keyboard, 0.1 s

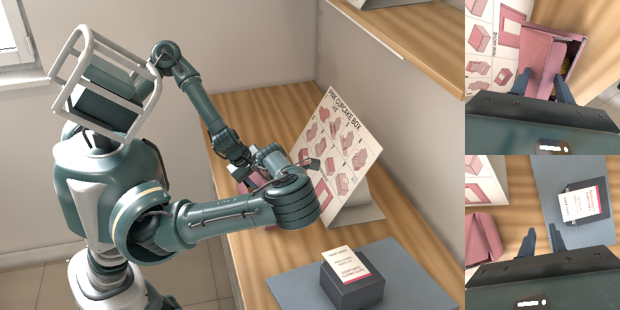R 140 823 938, 43 90 -2, 31 -17 -94, 28. L 36 860 1149, 48 85 19, -80 52 -31, 48. Base. Camera 984, -4 55 83, 100 7 0

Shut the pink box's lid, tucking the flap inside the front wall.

R> d14 f4 s3 k6 e2 j4 L> a2 f4 s1 x1
